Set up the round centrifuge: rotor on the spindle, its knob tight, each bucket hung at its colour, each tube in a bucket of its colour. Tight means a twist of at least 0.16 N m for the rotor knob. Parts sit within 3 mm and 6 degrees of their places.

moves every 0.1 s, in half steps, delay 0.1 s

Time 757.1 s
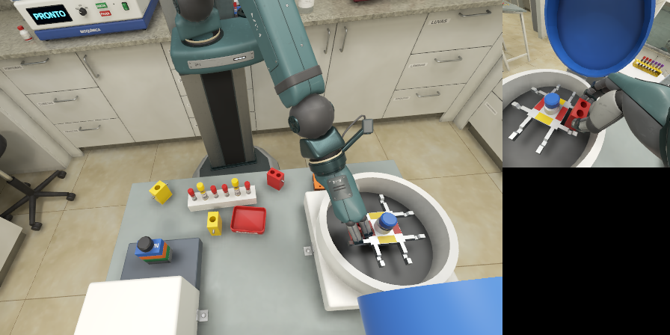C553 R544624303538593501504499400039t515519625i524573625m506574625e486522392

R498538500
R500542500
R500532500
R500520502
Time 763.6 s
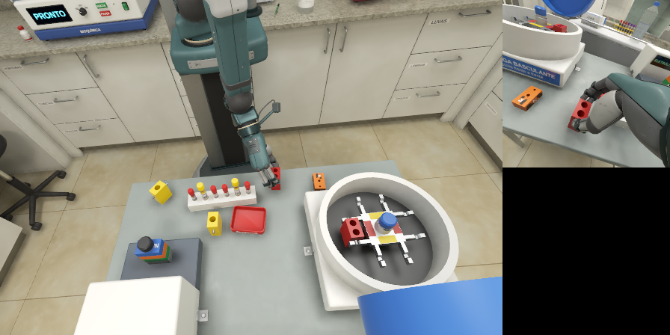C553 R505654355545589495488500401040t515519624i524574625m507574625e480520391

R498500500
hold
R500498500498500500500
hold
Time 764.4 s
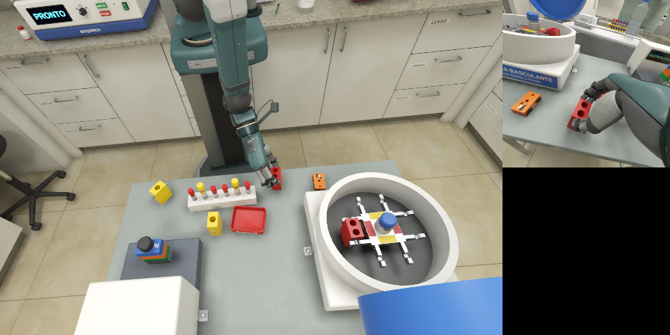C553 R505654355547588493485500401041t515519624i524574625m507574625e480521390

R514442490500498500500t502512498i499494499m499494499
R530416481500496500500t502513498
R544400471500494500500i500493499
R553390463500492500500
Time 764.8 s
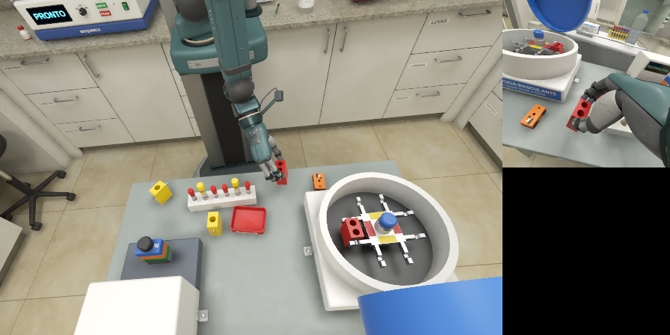C553 R511637351547588494488500401040t516519624i524574625m506574625e477507403

R558392462500492500500
R565398457500492498500
R574408450500492498500
R583420444500492498500
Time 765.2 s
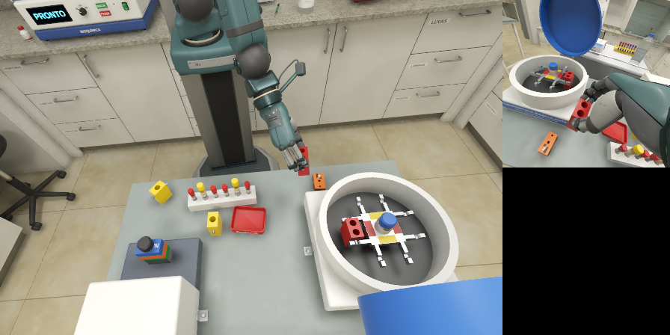C553 R525615341548588497494500400040t516519624i524574625m506574625e474498415

R590430439500490498500
R597444436500490498500
R600456433498492498500
R600470433498492498500t500512498
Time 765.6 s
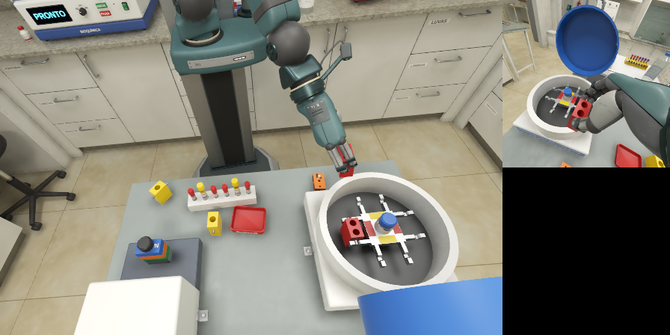C553 R545602327548587501501500400040t516519624i524574625m506574625e479501412

R597484434498494498500
R586506442498494498500
R572528450498496498500
R565544455498496498500
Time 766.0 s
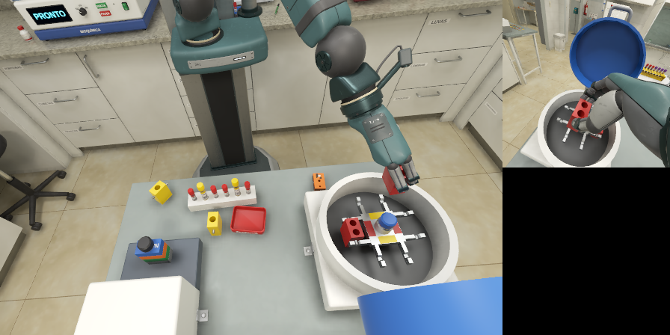C553 R564602315549587503505500400040t515519624i524574625m506574625e489513403

R558554460
R549556464498498498500
R540556471498498500500
R523550484
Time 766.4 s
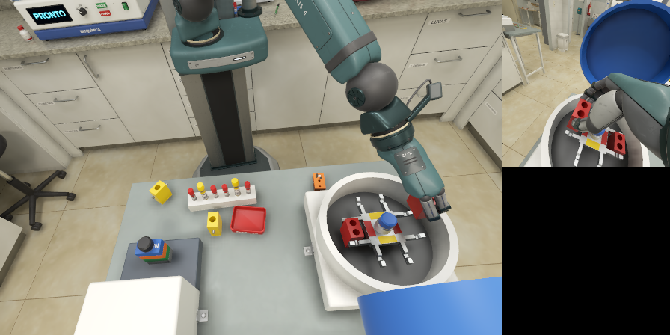C553 R576613307549587504508500400040t515519624i524574625m506574625e497528395

R507542493
R498526498
R496512499
hold
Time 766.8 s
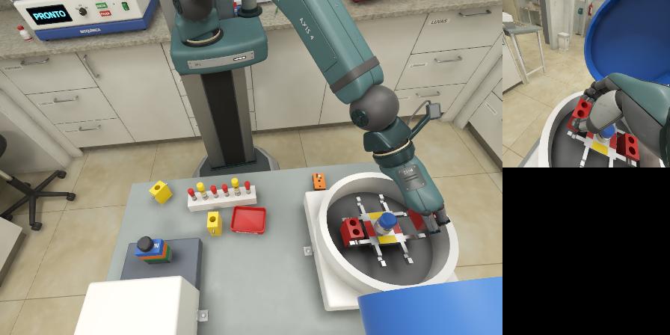C553 R577620306549587504508500400040t515519624i524573625m506574625e499532393

R500502500500500500500
hold
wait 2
R498502500
R496504499
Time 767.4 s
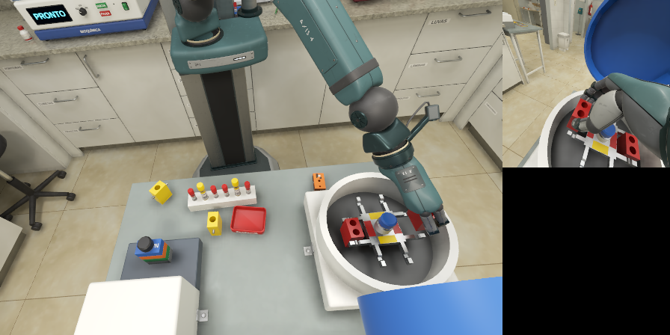C553 R577620306549587504508500400040t515519624i524573625m506574625e499532393

R496508499
R498510500
R500512500
R500510500
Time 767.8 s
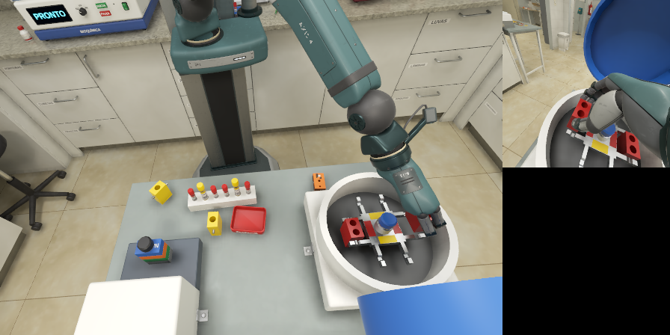C553 R576622306549587503508500400040t515519624i524573625m506574625e499533393

R500506500
R498504500
hold
hold
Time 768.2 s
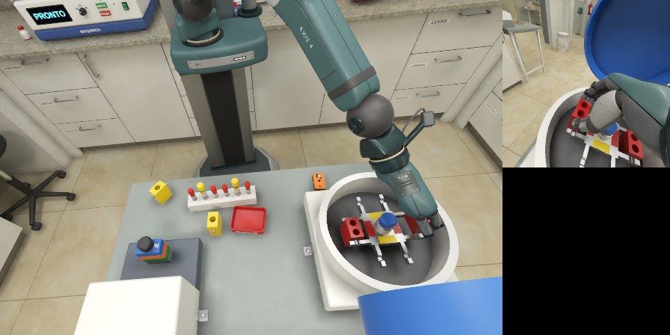C553 R576624306549587503508500400040t515519624i524573625m506574625e499534392

hold
R500518500
R500538500
R500542498
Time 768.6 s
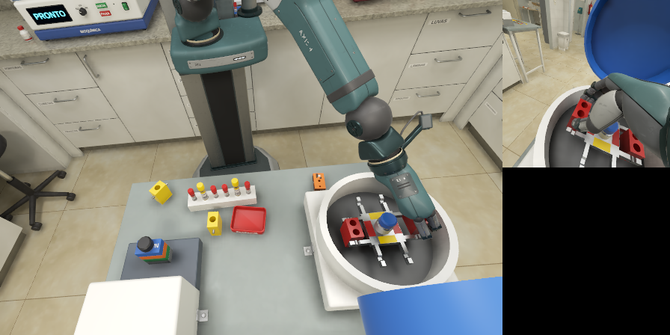C553 R576628306549587503508500400040t515519624i524573625m506574625e500536391

R500534498500500502500
R498520500
R498508500500500500500t500509499i499495499m501495499
R498504500t500503500i500498500m500498500
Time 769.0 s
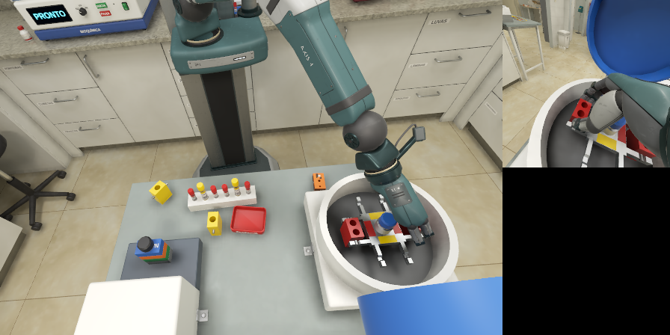C553 R576633305548587504508500400040t515519624i524574625m506574625e501540390

Rt500499500i500501500m500501500
R500502502t500497500i500504500m499504500
Rt500496500i500506500m499506500
Rt500495500i500506500m500507500
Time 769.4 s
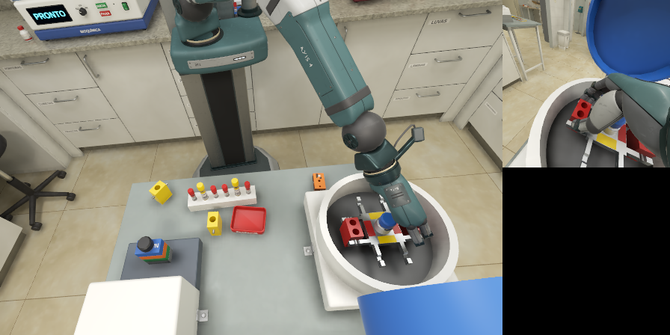C553 R576633306549587504508500400046t515516625i524577626m506576625e501540390

Rt500497500m500506500
Ri500501500m501505501
hold
Rm500499500
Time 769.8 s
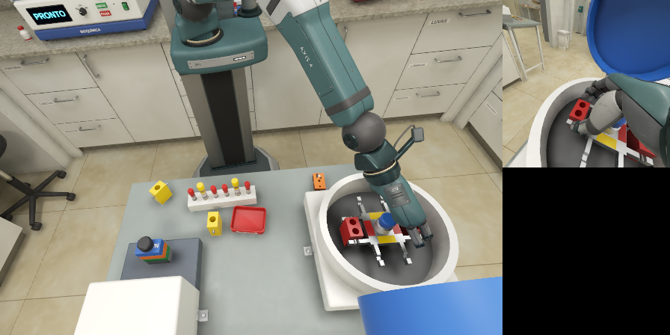C553 R576633306548587504508500400054t515513625i524580626m507583626e501540390

hold
hold
Rm500499500
hold
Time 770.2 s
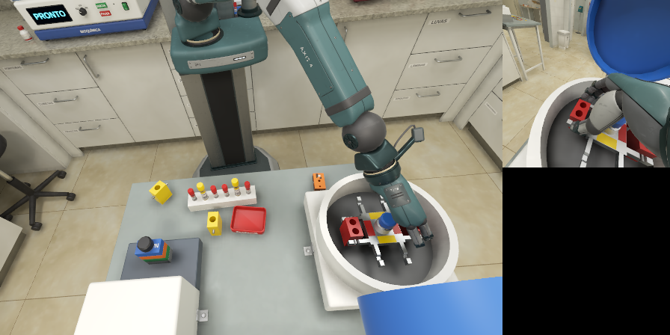C553 R576633306548587504508500400053t515513625i524580626m506581625e501540390

hold
hold
hold
hold
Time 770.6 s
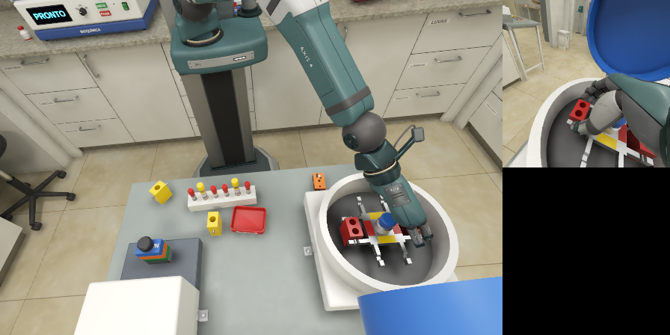C553 R576633306549587504508500400053t515513625i524580626m506581625e501540390

hold
hold
hold
R500494500t500499500i500501500m500501500
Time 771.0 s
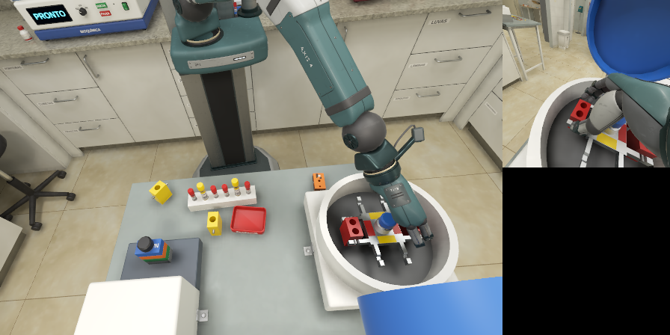C553 R576633306549587504508500400053t515513625i524580626m506581625e501540390

R500470500500498502500t500497500i500504500m500503500
R496444499497494508500
R475434504495488515500
R448440507494484521500m500501500
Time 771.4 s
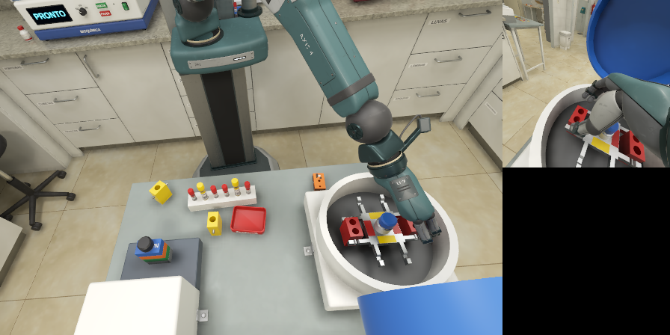C553 R575625306545589504512499401058t515511625i524584626m506583625e500536392

R415462511494490519500
R390486515498498514500
R379498517498502512500
R377500517500504512500
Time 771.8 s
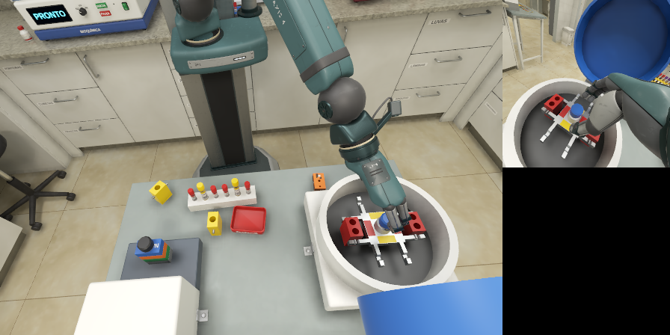C553 R555619308533594503517497402059t515510625i524584626m506584625e491522395

R375500516500504512500
R374500514500506512500
R374502514500506512500
R376506514500508512500
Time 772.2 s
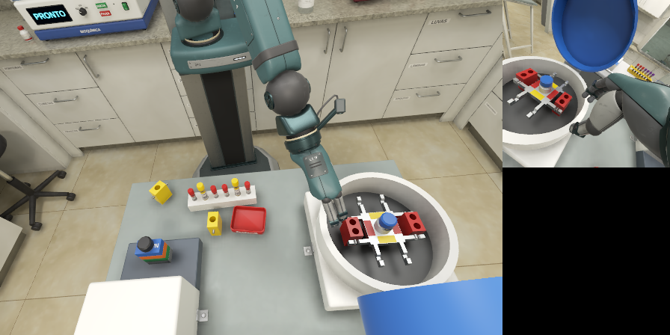C553 R525619312524597501513497401059t515510625i524584626m506584625e477510399

R376512514500508510500
R377520515502510511500
R386528512503510509500
R394534511501510508500
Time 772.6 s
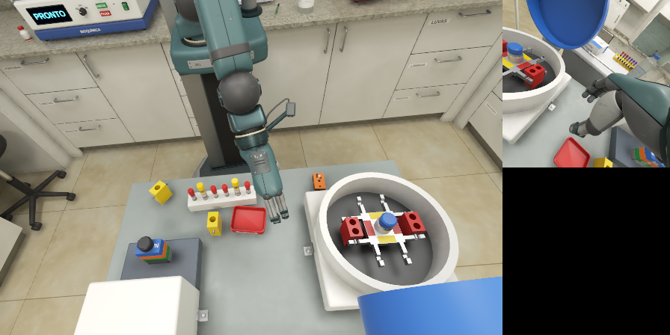C553 R502622316518598500507498400059t515510625i524584626m506584625e470506401

R404538511501510506500
R415540509501510506500
R421544508501510504500
R423548509501510504500
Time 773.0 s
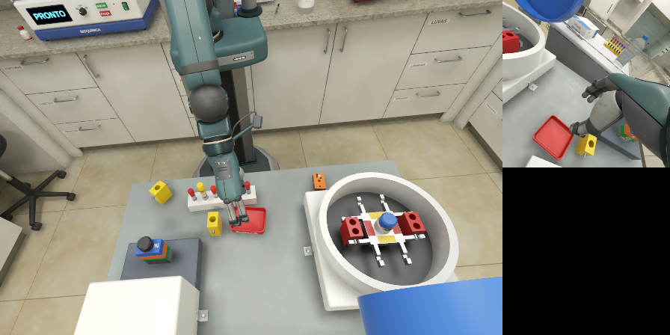C553 R480632318514599499499499400059t515510625i524584626m506584625e462508397

R427550509501510504500
R432552508501510504500
R442548506502508502500
R454540506502506502500
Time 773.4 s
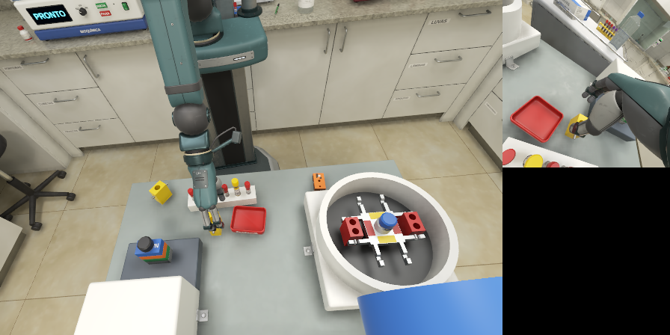C553 R466643320511599499492500400059t515510625i524584626m506584625e457513391

R471524503500504502500
R486508501
R494502501
hold
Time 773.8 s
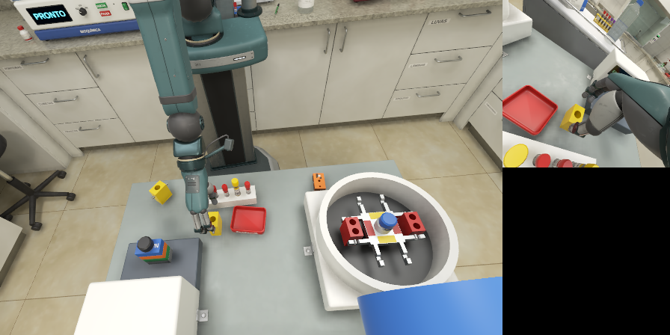C553 R463646320510599499490500401059t515510625i524584626m506584625e455515389

hold
hold
hold
hold
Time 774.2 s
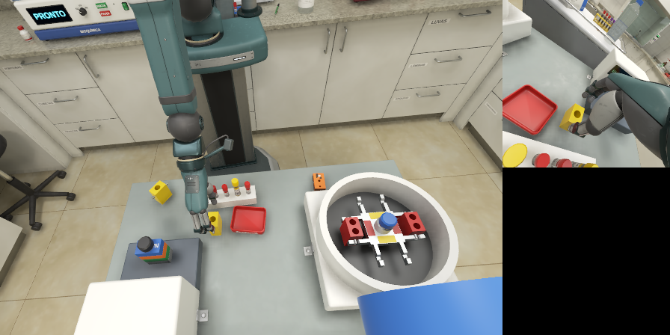C553 R462646320510599499490500401059t515510625i524584626m506584625e455515389

hold
hold
R498514500500502498500
R498528500t500504500i500496500m500496500
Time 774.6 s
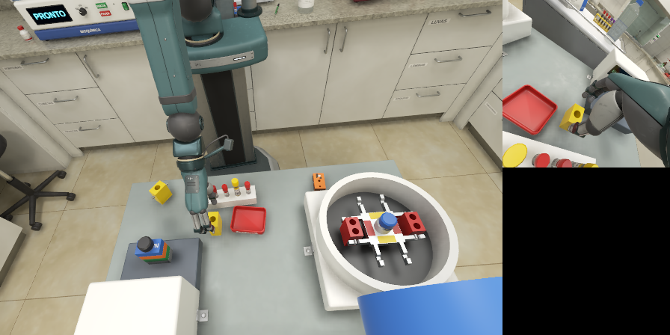C553 R462647320511599499489500401059t515510625i524584626m506584625e455516388

R498532498500502498500t501504500i500498500m500498500
R500528500t500504500i500496500m500496500
R500518500t500504500i500495500m500495500
Rt500504500
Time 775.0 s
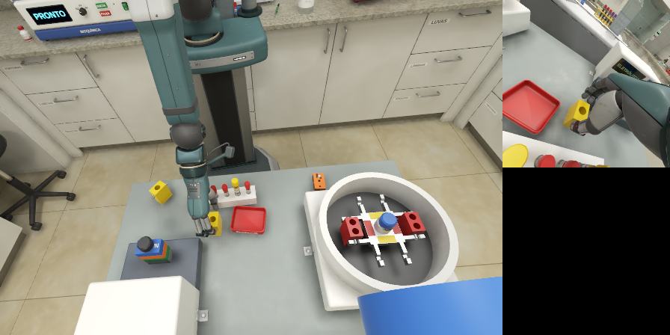C553 R462653320511599499488500401050t515514625i524580626m506579625e455520385

Rt500504500i500495500m500495500
Rt500504500i500494500m500495500
Rt500504500i500494500m500495500
Rt500499500i500494500m500501500
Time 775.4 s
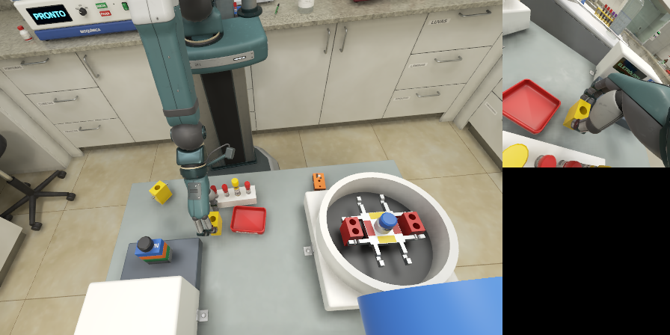C553 R462653320511599499488500401042t515517625i524573626m506575626e455520385

Rt500501500i500499500m500499500
Rt500506499i499498499m500497499
Rt500508499
Ri500497499m500496499
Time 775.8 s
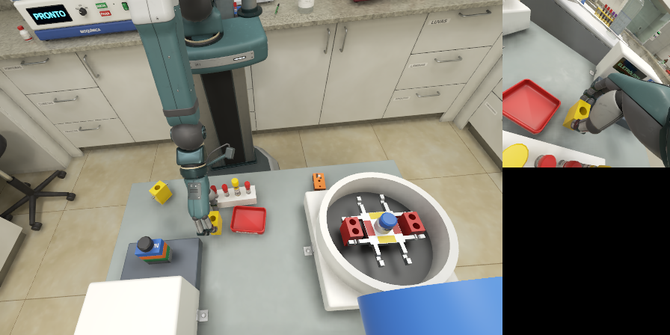C553 R462653320511599499488500401041t515517625i524572625m506574625e455520385

hold
R500502500501494504500
R502502500500484510500
R504502501501472518500
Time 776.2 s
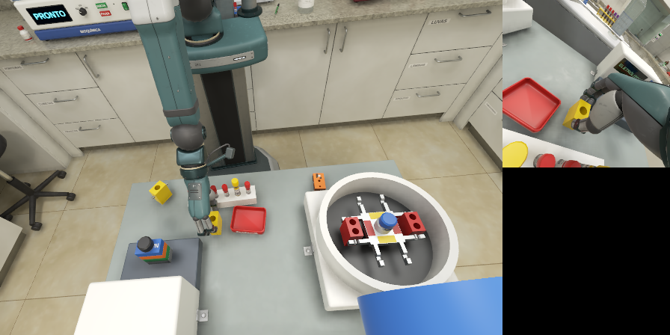C553 R462653320508600500494500400041t515517625i524572625m506574625e455520385

R504502501499462526500
R506502499497458530500
R506502501494456531500
R506504503490456531500
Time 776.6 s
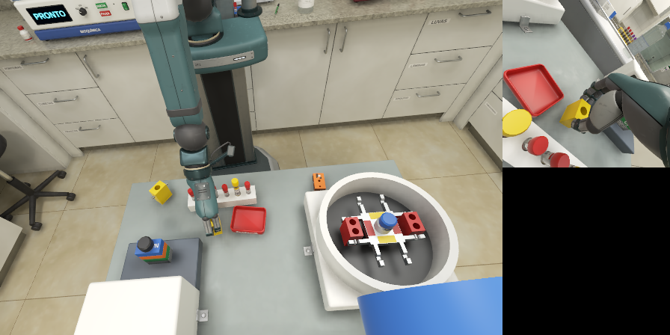C553 R462653320486599497524500403041t515517625i524572625m506574625e457520385

R506504503488456530500
R505504505486456532500
R505504507482458533500
R505504507478460531500
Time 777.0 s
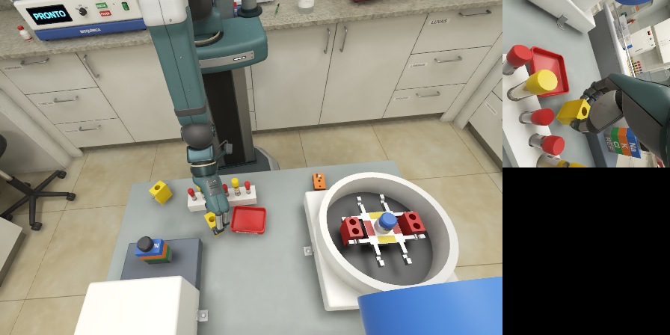C553 R463654321467592478554500416041t515517625i524572625m506574625e459521384

R503506507476464530500
R501504504481474525500
R502504502485482516500
R500502502490490508500
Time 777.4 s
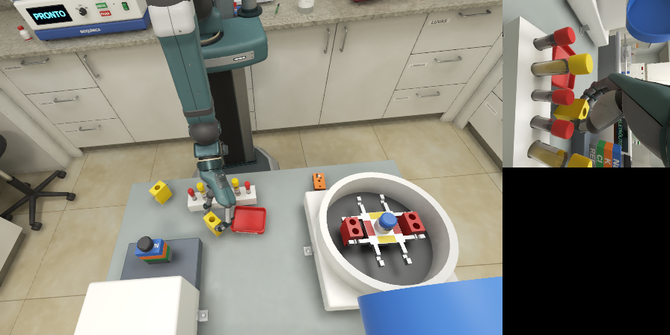C553 R463654321458580458571500429041t515517625i524572625m506573625e460524383

R500500502
R500498500500498502500t502506499i499497500
hold
hold
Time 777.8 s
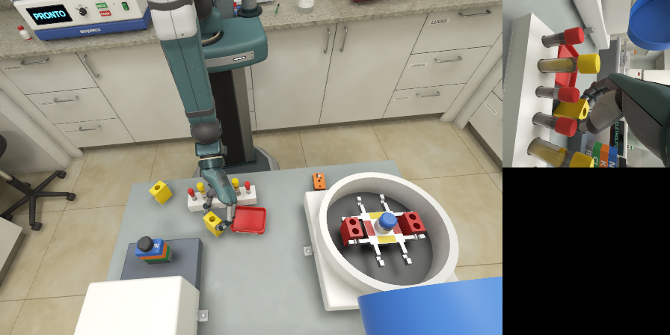C553 R463654321457578455572501431041t516518624i524573625m506573625e460524383

hold
hold
hold
hold
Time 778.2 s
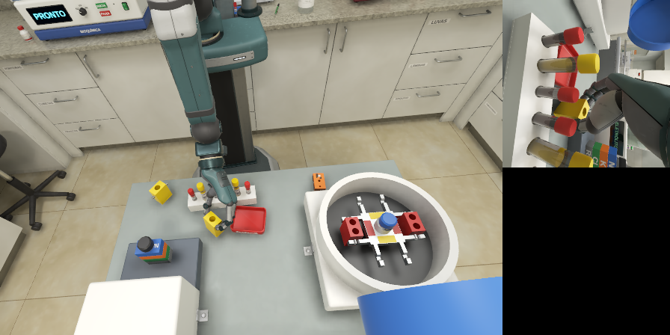C553 R463654321457578455572501431041t516518624i524573626m506573625e460524383

hold
hold
hold
hold
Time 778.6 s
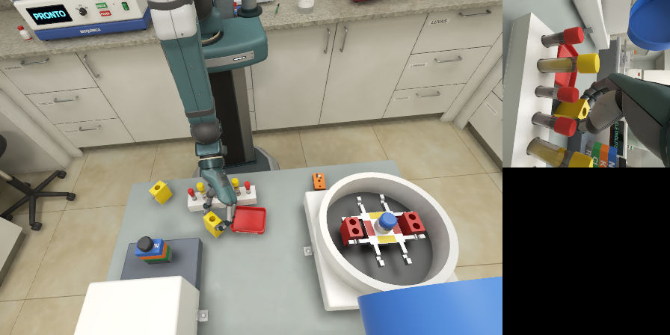C553 R463654321457578455572500431041t516518624i524573626m506573625e460524383

hold
hold
Rt499506499i500496499
Rt499505500i500497500m500498500
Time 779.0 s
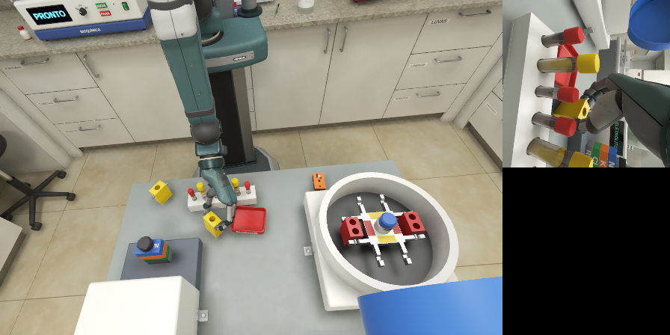C553 R463654321457578455572500431041t516518624i524573626m506573625e460524383

Rt500502500i500499500m500499500
R500498500t501499500i500501500m500501500
Rt501497500i500504500m500503500
Rt500495500i500506500m500505500
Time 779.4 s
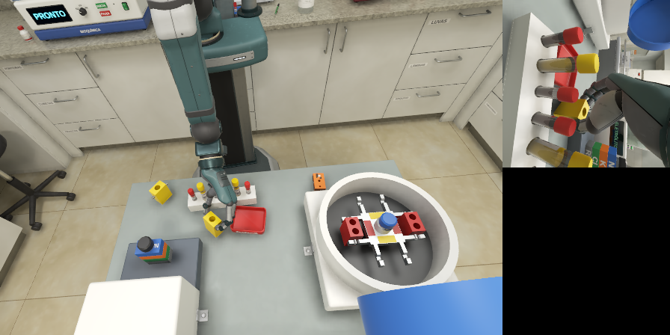C553 R463653321457578455572500431043t516516624i524574626m506574626e460524383

Rt500492500i500510500m500510500
Rt499495500m500508500
hold
R498496500500502498500t500507500i500495500m500495500
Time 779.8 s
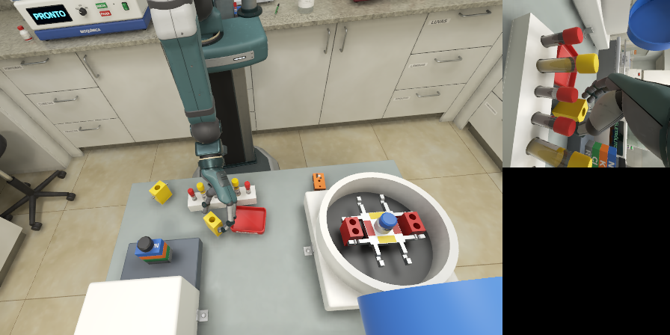C553 R463653321457578455572500431059t515510625i524584626m506584626e460524383

R496482499499508492500t500507500i500496500m500495500
R494470499501516484500i500495500m500495500
R490472498503528470500t500501500i500499500m500499500
R487480496505538458500t500504499i500497499m500497499
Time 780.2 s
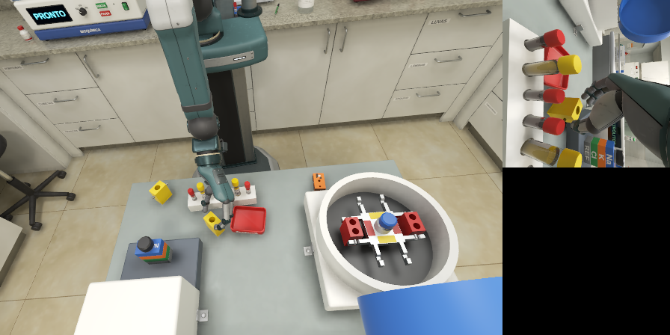C553 R462649321462584461562492422048t515516625i524579626m506578626e459520385

R485486493504544454500t500502500i500497500m500497500
R485488495504544454500t500503500i500497500m500497500
R484490497504544454500t500499500i499500500m501500500
R484490497502544454500t499500500i500499500m500499500
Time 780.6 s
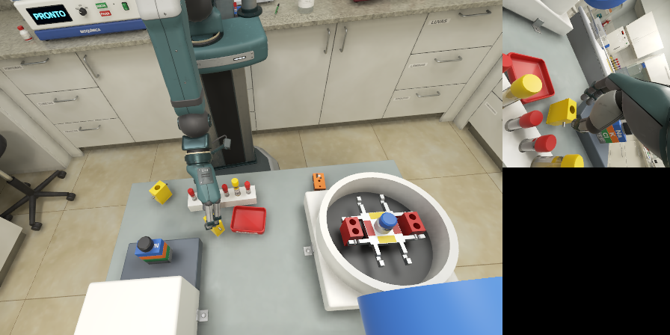C553 R460646320483595474528479406042t516518624i524576625m506576625e456518387

R484492497502544454500
R484494497502544454500
R486494499500544453500
R486496499500544453500
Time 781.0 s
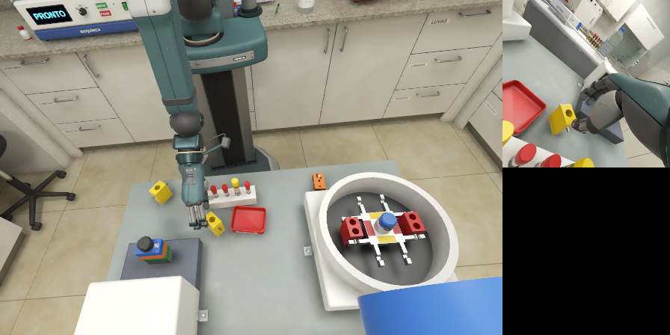C553 R458645320510597476488478403042t515518624i524575625m506575625e453517387

R484496499500544453500
R484498501500544453500
R482502501500544455500
R480508500500542457500
